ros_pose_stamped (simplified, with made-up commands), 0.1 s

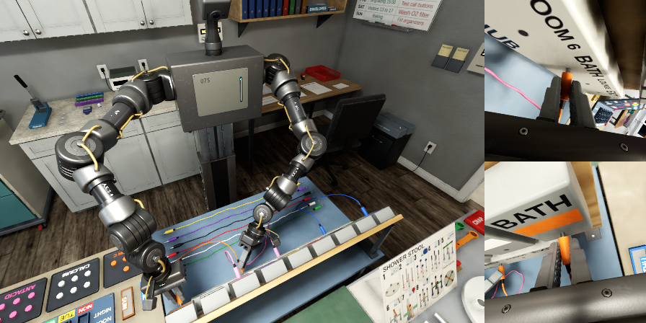R 642 -323 207, 22 17 -96, -3 -98 -18, 13. L 574 -95 108, 41 -58 -70, 39 -59 71, 13. Base. Camera 954 -228 944, -72 27 -64, 36 93 -1
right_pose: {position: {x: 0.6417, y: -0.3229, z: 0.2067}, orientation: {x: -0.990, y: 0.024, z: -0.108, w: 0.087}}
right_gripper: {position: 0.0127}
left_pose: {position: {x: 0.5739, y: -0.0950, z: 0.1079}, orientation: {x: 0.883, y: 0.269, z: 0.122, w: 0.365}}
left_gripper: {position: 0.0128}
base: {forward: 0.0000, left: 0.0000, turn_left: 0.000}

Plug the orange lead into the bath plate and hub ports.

right_pose: {position: {x: 0.6618, y: -0.3218, z: 0.1965}, orientation: {x: -0.990, y: 0.024, z: -0.108, w: 0.087}}
right_gripper: {position: 0.0000}
left_pose: {position: {x: 0.5965, y: -0.0930, z: 0.0979}, orientation: {x: 0.882, y: 0.275, z: 0.128, w: 0.361}}
left_gripper: {position: 0.0000}
